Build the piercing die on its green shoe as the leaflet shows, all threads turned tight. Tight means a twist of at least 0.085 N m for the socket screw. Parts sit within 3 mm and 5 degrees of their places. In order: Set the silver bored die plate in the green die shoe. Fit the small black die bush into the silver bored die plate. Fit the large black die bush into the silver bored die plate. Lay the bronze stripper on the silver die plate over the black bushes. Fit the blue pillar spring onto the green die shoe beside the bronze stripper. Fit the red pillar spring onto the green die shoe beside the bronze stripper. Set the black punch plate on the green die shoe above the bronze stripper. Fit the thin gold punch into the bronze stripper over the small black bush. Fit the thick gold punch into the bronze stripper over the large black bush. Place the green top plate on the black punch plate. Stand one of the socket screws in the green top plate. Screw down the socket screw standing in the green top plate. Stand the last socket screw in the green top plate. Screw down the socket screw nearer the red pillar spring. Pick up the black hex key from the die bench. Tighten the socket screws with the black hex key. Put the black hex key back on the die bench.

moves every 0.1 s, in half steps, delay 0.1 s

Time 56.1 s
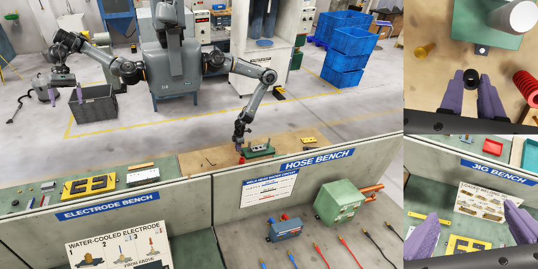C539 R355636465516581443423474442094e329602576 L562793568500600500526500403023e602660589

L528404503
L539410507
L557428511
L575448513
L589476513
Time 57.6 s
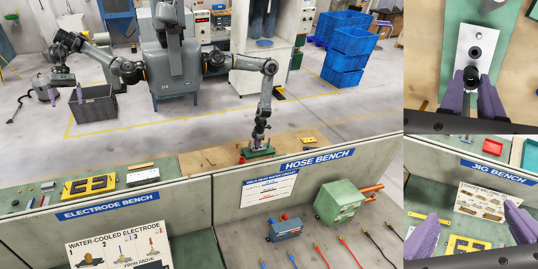C539 R355636465516581443423474442094e329602576 L598796574500600500526500403023e603653595

hold
hold
hold
L500502500
L500506500
L500508500
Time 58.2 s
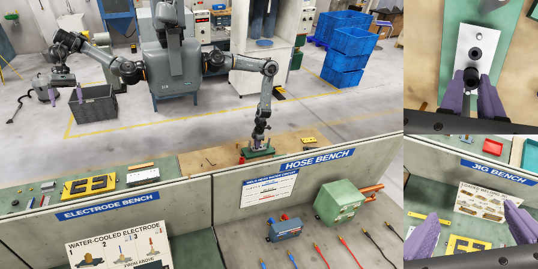C539 R355636465516581443423474442094e329602576 L597797574500600500526500403023e603654594

L500506500
hold
L500502500
L502504500
L500504500
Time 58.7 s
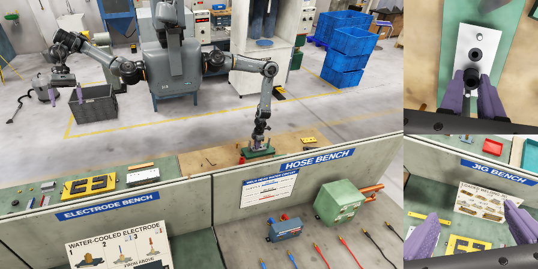C539 R355636465516581443423474442094e329602576 L598798574500600500526500403023e603655593

hold
hold
hold
L500506500
L500510500
L500510500
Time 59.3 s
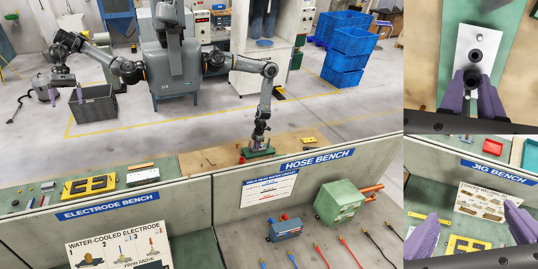C539 R355636465516581443423474442094e329602576 L597799574500600500526500403023e603656592

L502508500
L500506500
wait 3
L500500500500500500510
L500500500500500500508
hold
hold
